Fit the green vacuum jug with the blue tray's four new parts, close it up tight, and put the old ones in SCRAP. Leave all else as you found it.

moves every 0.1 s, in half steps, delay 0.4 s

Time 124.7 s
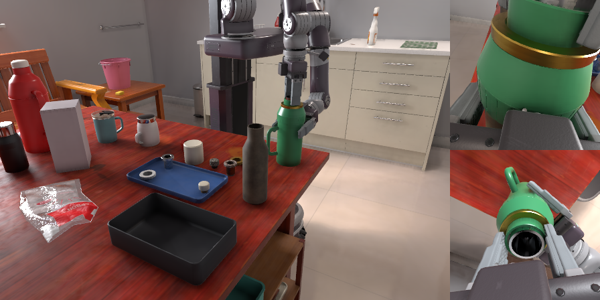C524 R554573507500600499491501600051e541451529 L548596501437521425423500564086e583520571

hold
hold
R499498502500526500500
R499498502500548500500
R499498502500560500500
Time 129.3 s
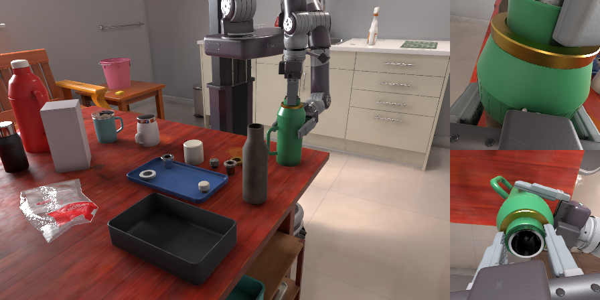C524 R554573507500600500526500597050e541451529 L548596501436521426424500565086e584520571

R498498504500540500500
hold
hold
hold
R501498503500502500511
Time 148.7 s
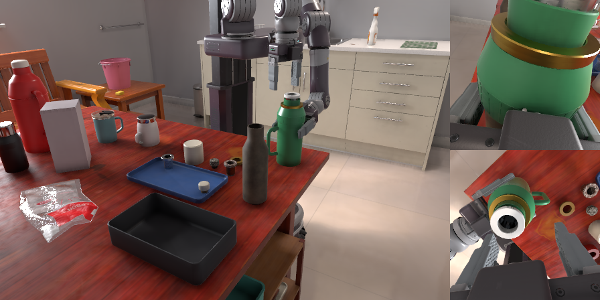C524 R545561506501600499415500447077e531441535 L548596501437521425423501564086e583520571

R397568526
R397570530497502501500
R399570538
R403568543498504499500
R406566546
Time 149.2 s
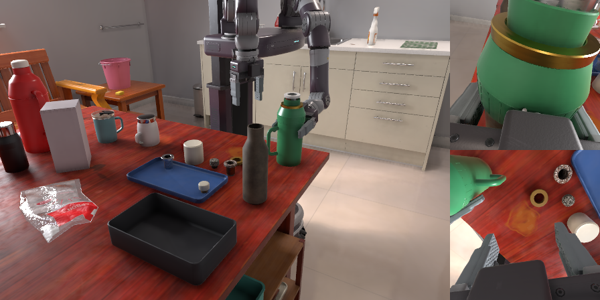C524 R515574508501600501416501446077e515449525 L548596501437521425423501564086e583520571

R408566552499506502500
R411566558499508502500
R415566563501508503500
R425560562501508503500
R435552556501506503500
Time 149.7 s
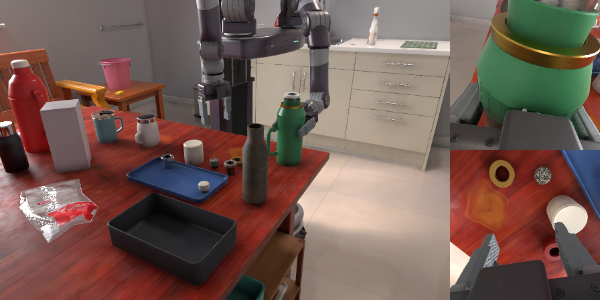C524 R489593518501600500414501448077e489466520 L548596501438521425423501564086e584520571

R452538542499504502500
R468526528499504502500
R484512516
R494504506e592512573
Re597508569
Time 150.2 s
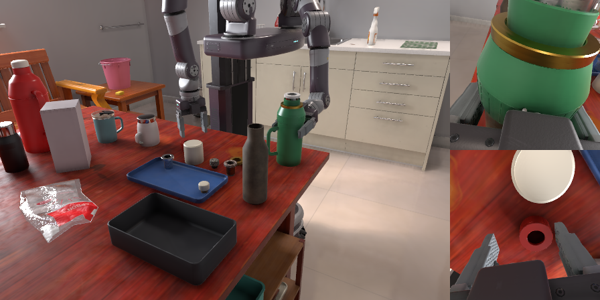C524 R468610533501600500411501454077e465483532 L548596501438521425423501564086e584520571

Re598508567
hold
hold
R499514502
R499530502501500503500
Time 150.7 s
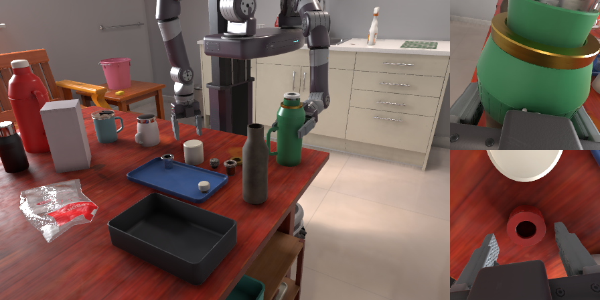C524 R463613537501600500410501456077e460486536 L548596501437521425423501564086e584520571

R499540502
R499542502
R501534503
R501524503
R501512503
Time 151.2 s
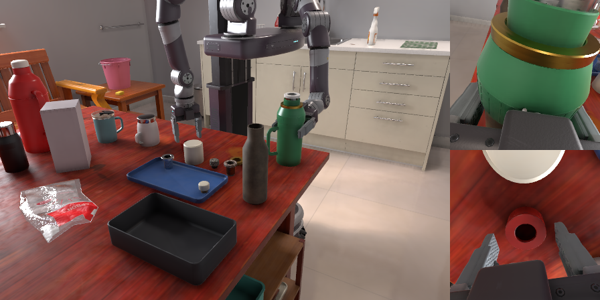C524 R463617537500600500410500456077e460490535 L548596501437521425423501564086e584520571

hold
hold
R502498501500500500471
hold
hold
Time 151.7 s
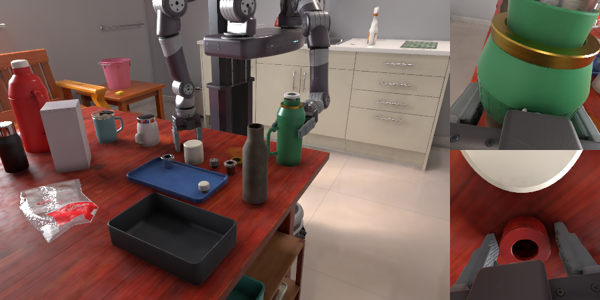C524 R463625537500600500410500456077e459498534 L548596501437521425423501564086e584520571

hold
R499498502
hold
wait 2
R502474501
R505450498500498500500
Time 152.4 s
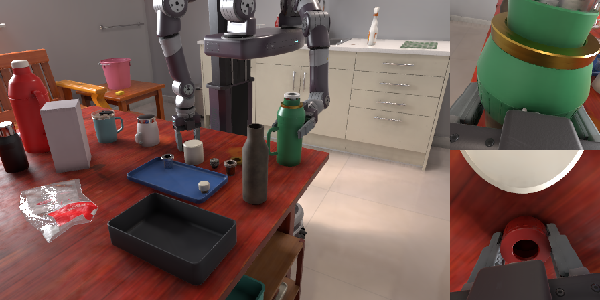C524 R463625537500600500410500456058e459498534 L548596501437521425423501564086e584520571

R517438486500482500500
R532432474501462498500
R550424459501442498500
R564420446499428497500
R578422440499414497500
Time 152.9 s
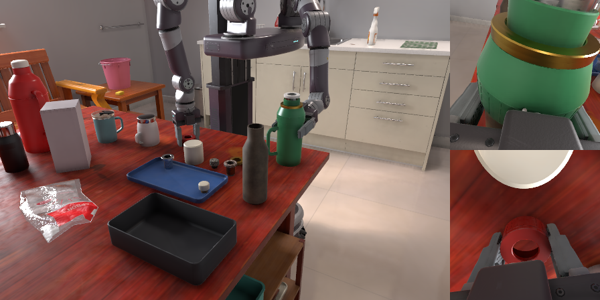C524 R464617536499600500413499451058e461490533 L548596501437521425423501564086e584520571

R589428442499404497500
R597430444499398497500
R601428448499396497500
R605426455501396498500
R606428465500396500500
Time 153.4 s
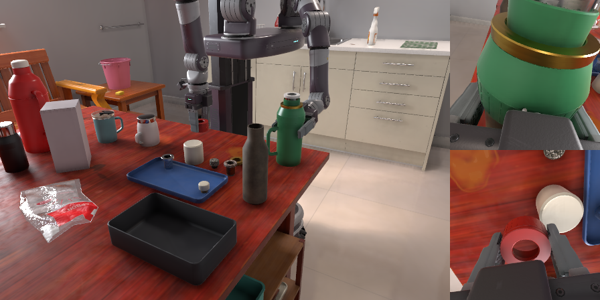C524 R482597522499600500464500407058e483470523 L548596501437521425423501564086e583520571

R608432475500398500500e589442501
R613434478499398497500e585446519
R618436485502400496500e578454532
R622436490502400496500
R621442496502404496500
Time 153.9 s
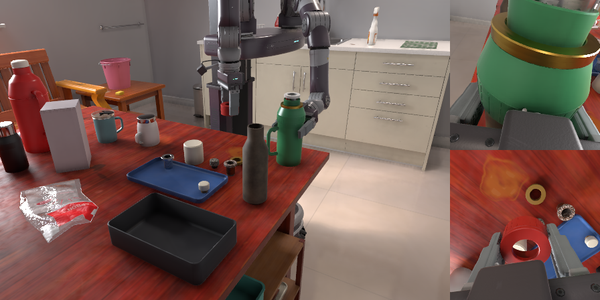C524 R506579510499600500546501411058e506455524 L548596501437521425423501564086e583520571

R615452502502410496500
R597462506502422496500
R580470508501436498500
R559478505501456498500
R539486503501470498500
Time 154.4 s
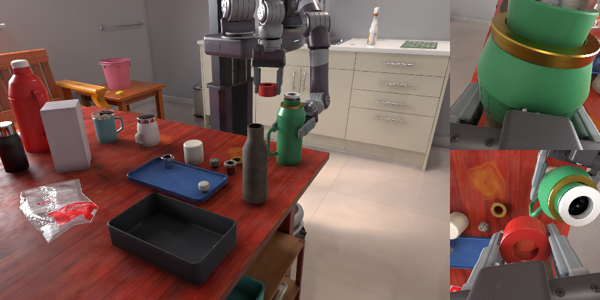C524 R537564506499600500598501480058e527443532 L548596501437521425423501564086e583520571

R521492503501484498500
hold
hold
hold
hold
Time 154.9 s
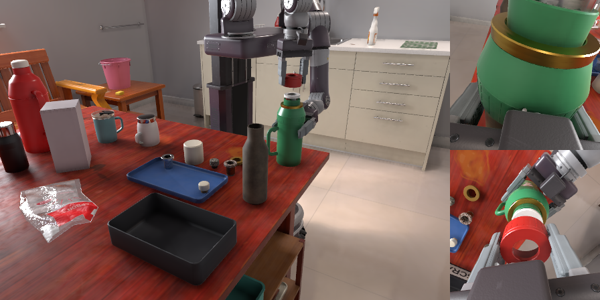C524 R554558507499600500597501524058e535441538 L548596501437521425423501564086e583520571

hold
R500498504
hold
R498498504
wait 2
R500510500506500501500e500518491
R501522498512500502500e507530474
R501526498514500503500
R501522498512500502500
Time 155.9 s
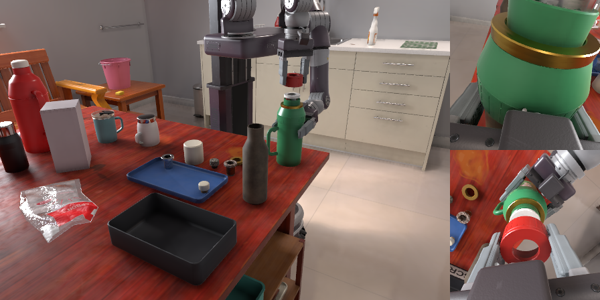C524 R554558507500600500597500525058e536441538 L548596501437521425423501564086e583520571

R500518500508500502500
R499512502
R499506506
R498504508
R499504506498500499500
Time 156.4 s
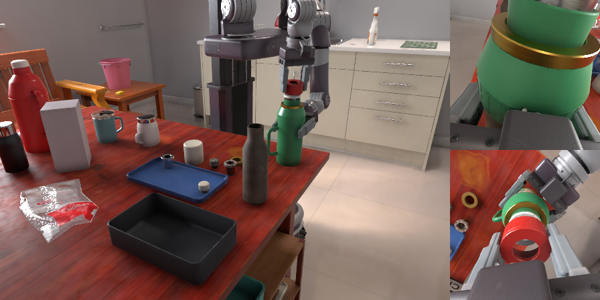C524 R554564506497599511597500525058e538447532 L548596501437521425423500564086e583520571

R500504504496500500500
R499504502490500497500
R499504502486500497500
R500506504489500496500
R502512505492500498500
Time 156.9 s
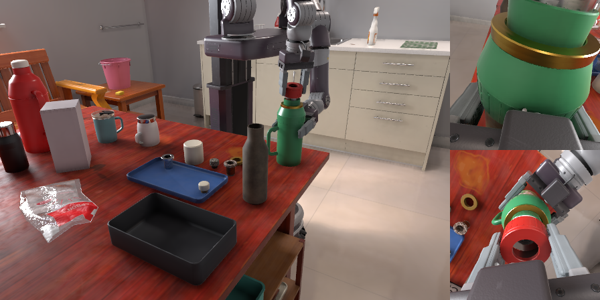C524 R554566507497599511597500525058e538448531 L548596501437521425423501564086e583520571

R501514503494500499500
R500512504494500499500
R500506504
hold
R499502502
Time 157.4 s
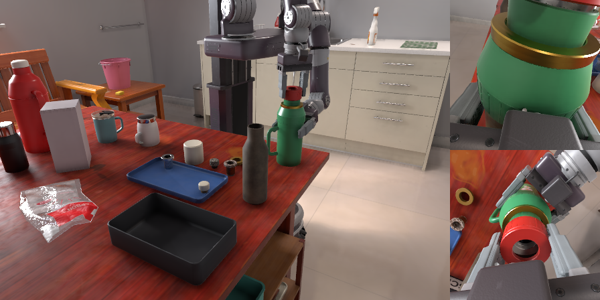C524 R554569507500600502597500525058e539448532 L548596501437521425423501564086e583520571

hold
R499502502500504500500
R499502502500524500500
R499502502500548500500
R499502502500580500500
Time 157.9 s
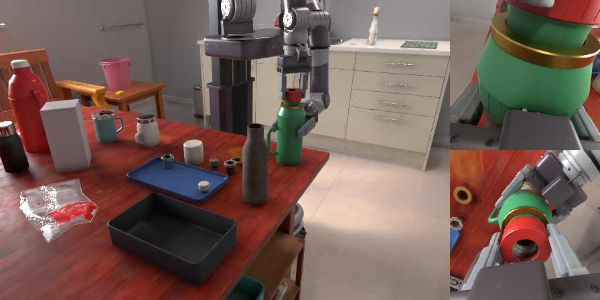C524 R554570507500600500597500525058e539449532 L548596501437521425423501564086e583520571

R499502502500606500500
R499502502500620500500
R499502502500622500500
R498502504499622502500
R498502504499622502500
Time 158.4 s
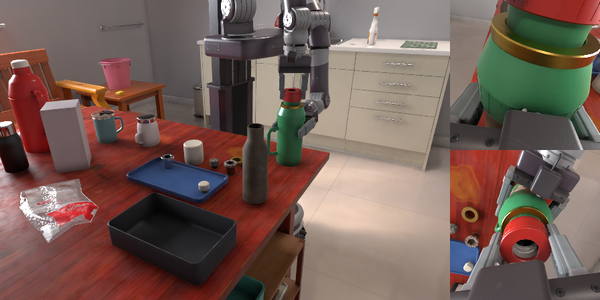C524 R554570507500600500596500471058e539449532 L548596501437521425423501564086e583520571

R498502504499622502500
R496500503499620502500
R496500503499622502500
R498500504499622502500
R498500504499622502500
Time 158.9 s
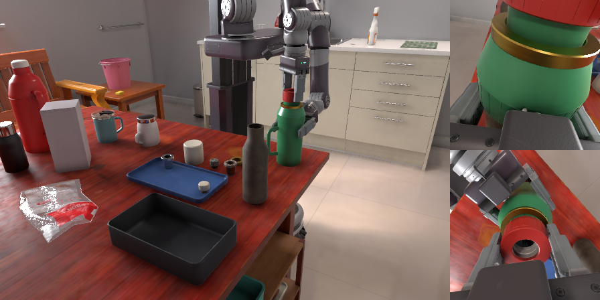C524 R554570507501600500528500404058e539449532 L548596501437521425423501564086e583520571

R498500504500620500500
R498500504502620501500
R498500504502620501500
R497500505501622503500
R499500506502620501500
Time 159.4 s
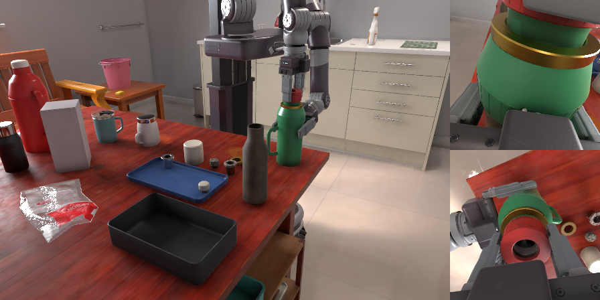C524 R554570507501600499426500433058e539449532 L548596501437521425423501564086e583520571

R499500506502620501500
R500500504502620501500
R500500504502622501500
R500498504502620501500
R500498504500622500500
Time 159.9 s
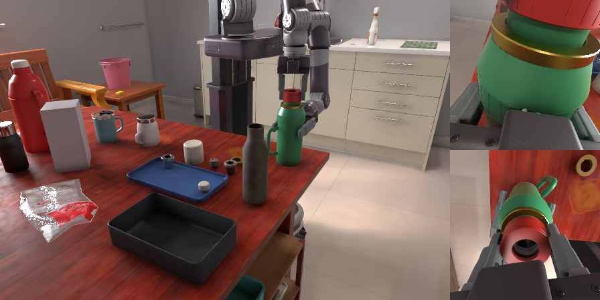C524 R554570507501600499407501535058e539449532 L548596501437521425423501564086e583520571

R500498504500620500500
R500498504500620500500
R500498504501614498500
R501498503501590498500
R501498503500560500511
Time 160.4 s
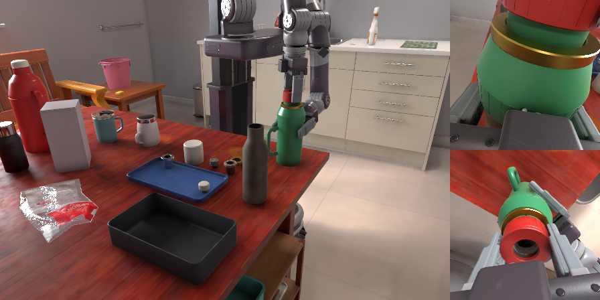C524 R554571507500600499491501600058e539449532 L548596501437521425423501564086e583520571

R501498503500532500500
hold
hold
R501498503500490500500
R501498503500450500500
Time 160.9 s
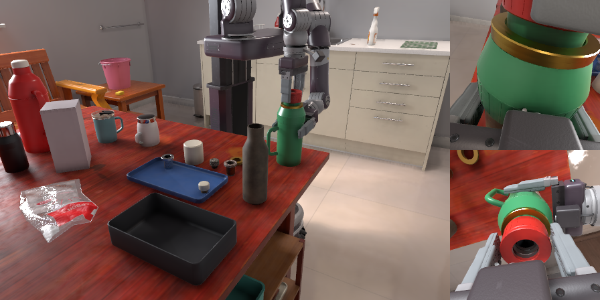C524 R554571507500600499565501576069e539450532 L548596501437521425423501564086e583520571

R499498502500406500500
R499498502501384498500
R501498503501378498500
R501498503500378500500
R499498502500378500500
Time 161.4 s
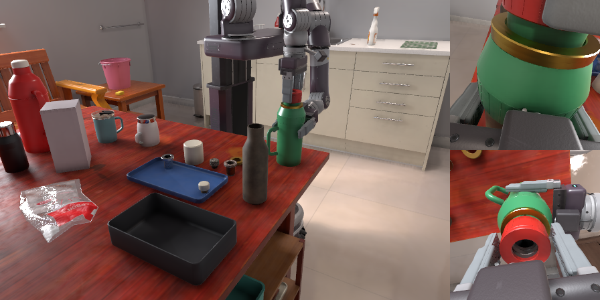C524 R554571507500600500547500588069e539450532 L548596501437521425423501564086e583520571

R498498504500380500500
R500498504500378500500
R501498503500378500500
R501498503500378500500
R499498502501378498500
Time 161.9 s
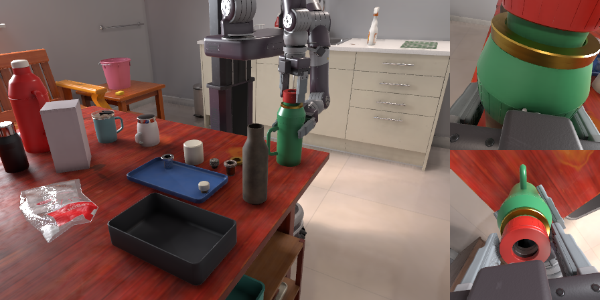C524 R554571507500600500432500574069e539450532 L548596501437521425423501564086e583520571

R499498502501378498500
R499498502500378500500
R501498503500378500500
R501498503500378500500
R501498503500380500500
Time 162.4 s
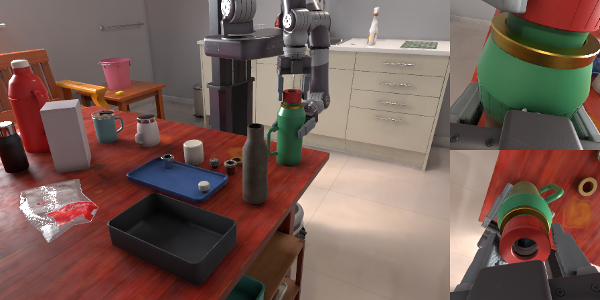C524 R554571507501600500402501482069e539450532 L548596501437521425423501564086e583520571

R498498504498378499500
R498498504498378499500
R499498502500380500500
R501498503500380500500
R501498503500378500500
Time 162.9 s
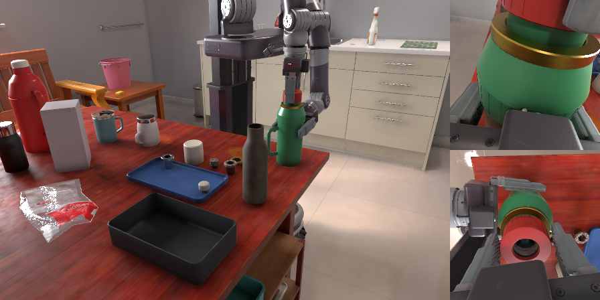C524 R554571507500600500473500404069e539450532 L548596501437521425423501564086e583520571

R501498503500378500500
R499498502500378500500
R499498502498382499500
R501498503498410499500
R501498503500440500480
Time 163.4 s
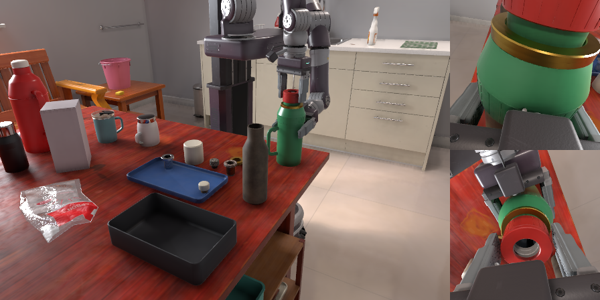C524 R554571507500600500575500434069e539450532 L548596501437521425423501564086e583520571

R499498502500470500500
R499498502
R498498504500498500500
hold
hold
